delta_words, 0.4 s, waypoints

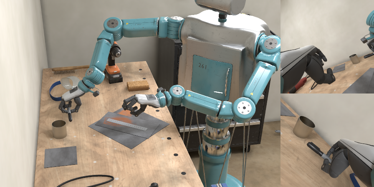R -339 1002 1670, -16 99 -4, -96 -17 -21, 1, tips 18 35 106, 19 57 108, 6 45 63. L -59 895 1495, -73 68 -9, 59 69 43, 17, tips 17 -24 107, 17 -70 108, 6 -43 74. Camera 1908, 0 47 88, 100 0 0

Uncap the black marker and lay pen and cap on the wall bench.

R right 45 up 40 near 39 tipaway 5 ccw 3 tipright 6 close 1t503520487i505478483m500500501 L right 2 up 1 near 38 cw 1 tipleft 1 open 1t500501500i500500500m500500500
